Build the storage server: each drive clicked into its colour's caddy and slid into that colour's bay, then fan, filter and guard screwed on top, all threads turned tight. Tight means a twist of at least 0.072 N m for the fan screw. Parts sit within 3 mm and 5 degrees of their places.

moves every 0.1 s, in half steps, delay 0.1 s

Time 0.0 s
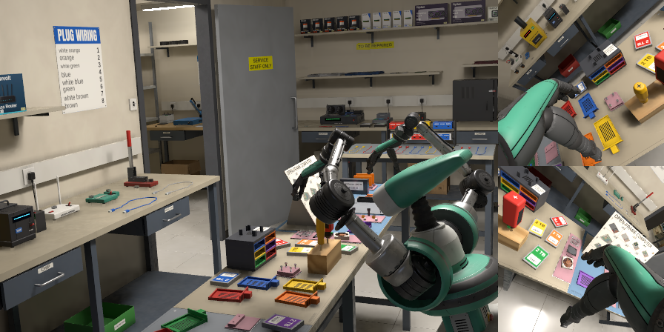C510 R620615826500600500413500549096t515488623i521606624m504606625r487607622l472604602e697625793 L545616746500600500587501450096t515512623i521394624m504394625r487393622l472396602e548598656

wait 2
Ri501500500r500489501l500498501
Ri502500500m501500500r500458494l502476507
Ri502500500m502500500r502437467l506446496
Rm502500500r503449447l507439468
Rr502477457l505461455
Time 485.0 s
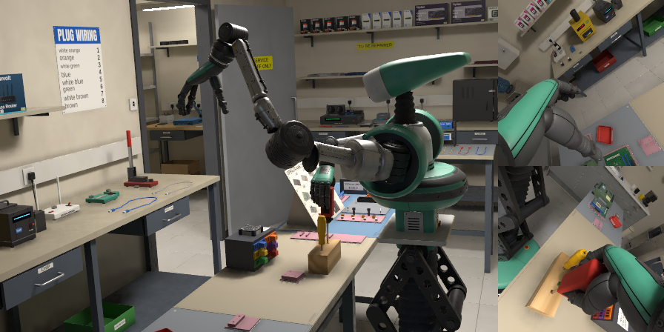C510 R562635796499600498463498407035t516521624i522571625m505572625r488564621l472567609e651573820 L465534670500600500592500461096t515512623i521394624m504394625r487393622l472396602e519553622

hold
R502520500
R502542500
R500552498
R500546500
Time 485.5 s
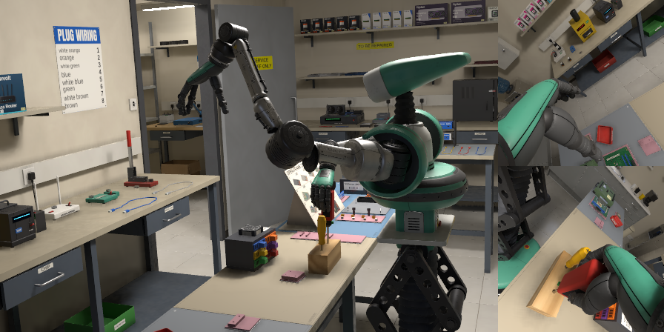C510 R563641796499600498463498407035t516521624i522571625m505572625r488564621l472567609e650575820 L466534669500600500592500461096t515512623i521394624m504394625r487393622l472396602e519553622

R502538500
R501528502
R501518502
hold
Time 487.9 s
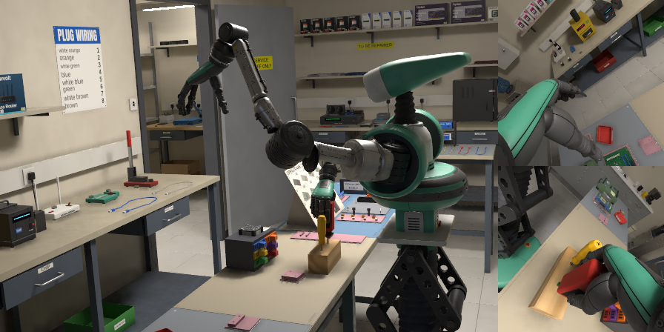C510 R562648795499600499463499407040t517519625i522573626m505574626r488564622l472567609e648577821 L465534669500600500592500461096t515512623i521394624m504394625r487393622l472396602e519553622

Rt500498500i500502500m500502500r500504500l500504500
Rt499492499i500508500m500508500r501509500l500511500
Rt499490499i500512499m499512499r500518500l500515500
Rt499494500i499508500m499509500r500516500l501511500
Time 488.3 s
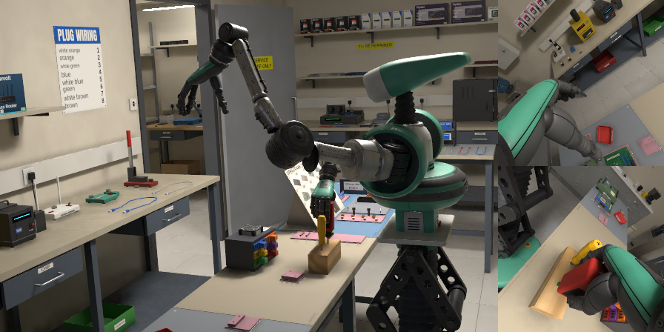C510 R562648795499600499463498407050t516514624i522579626m505579626r488571622l472576609e648577821 L466534669500600500592500461096t515512623i521394624m504394625r487393622l472396602e519553622

Ri499502500m499502500r499509500l501506500
R501490502t500501500i499498500m500497500
R503472505i500498500m500497500
R503448505r500499500
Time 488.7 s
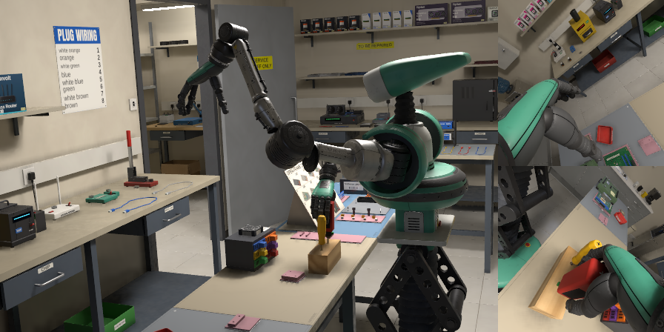C510 R562647795499600499463498407058t515510624i521583625m504583625r488583622l473585609e649576820 L465534669500600500592500461096t515512623i521394624m504394625r487393622l472396602e519553622

R502424500
R510410492498500500500
R527406480
R545414467
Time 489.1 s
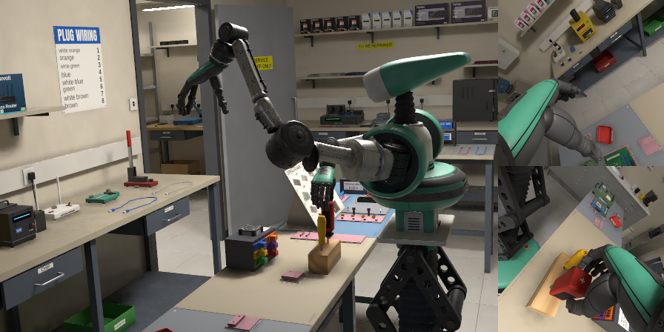C510 R564631795499600498463498407057t515511624i521583625m504583625r488583622l473585609e654570819 L465534669500600500592500461096t515512623i521394624m504394625r487393622l472396602e519553622

R556426462500500500500
R557438460
R549448464
R540460470
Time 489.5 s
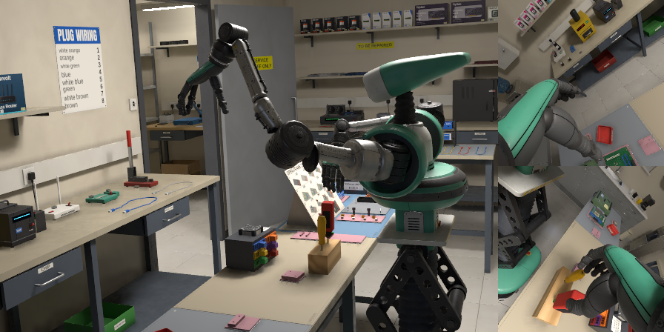C510 R575616787498600499463498407057t515511624i521583625m504583625r488583622l473585609e665559812 L466534669500600500592500461096t515512623i521394624m504394625r487393622l472396602e519553622

R532470479
R522480487
R510490494
hold
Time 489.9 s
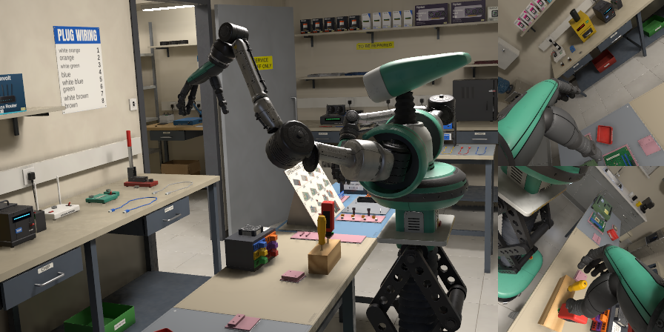C510 R581610783499600499463498407057t515511624i521583625m504583625r488583622l473585609e670556808 L466534669500600500592500461096t515512623i521394624m504394625r487393622l472396602e519553622

hold
hold
hold
R500498500
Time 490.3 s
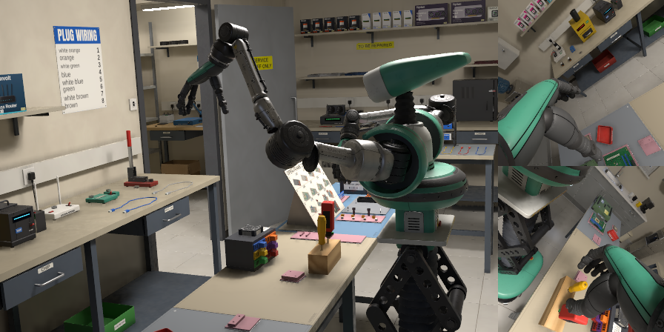C510 R581610783499600498463498407057t515511624i521583625m504583625r488583622l473585609e670556808 L465534669500600500592500461096t515512623i521394624m504394625r487393622l472396602e519553622

hold
hold
hold
hold
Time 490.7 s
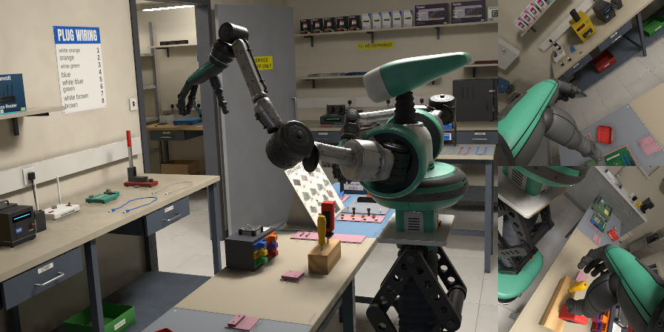C510 R581610783499600498463498407057t515511624i521583625m504583625r488583622l473585609e670556808 L466534669500600500592500461096t515512623i521394624m504394625r487393622l472396602e519553622

hold
hold
hold
hold
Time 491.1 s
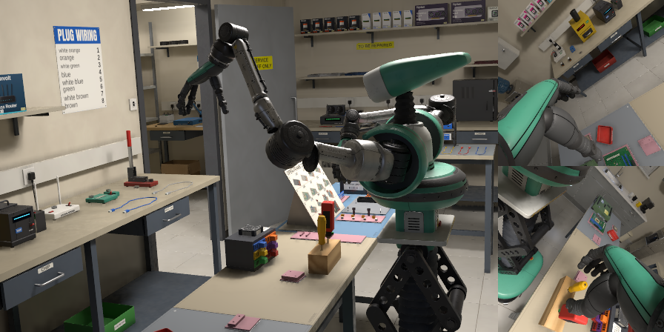C510 R581610783499600498463498407057t515511624i521583625m504583625r488583622l473585609e670556808 L466534669500600500592500461096t515512623i521394624m504394625r487393622l472396602e519553622

done
